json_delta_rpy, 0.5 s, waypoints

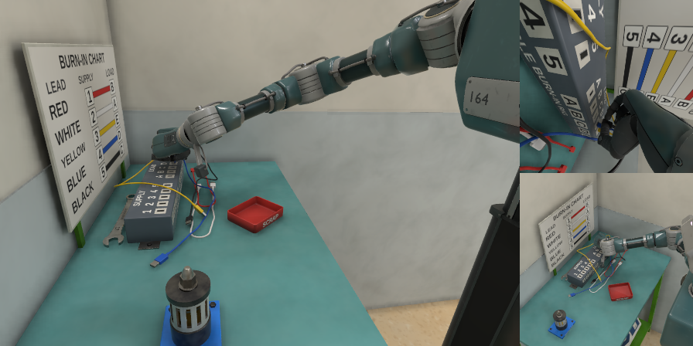R 617 -450 898, -1 -80 -60, 100 0 -3, 1, tips 18 34 107, 19 57 108, 7 44 66, -10 41 59, -21 40 53. Base. Camera 515 368 1194, -17 -91 -39, -98 17 4

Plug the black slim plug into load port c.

{"arm": {"position": {"x": 0.3, "y": 14.6, "z": 0.3}, "thumb": {"thumb_x": 0.2, "thumb_y": 5.4, "thumb_z": -2.2}, "index": {"index_x": 0.9, "index_y": -5.5, "index_z": -3.1}, "middle": {"middle_x": 0.0, "middle_y": 1.0, "middle_z": -1.6}, "ring": {"ring_x": -1.0, "ring_y": 1.4, "ring_z": -1.8}, "little": {"little_x": -0.1, "little_y": 1.0, "little_z": -2.3}}, "base": {"forward": 0.0, "left": 0.6, "turn_left": 0.0}}
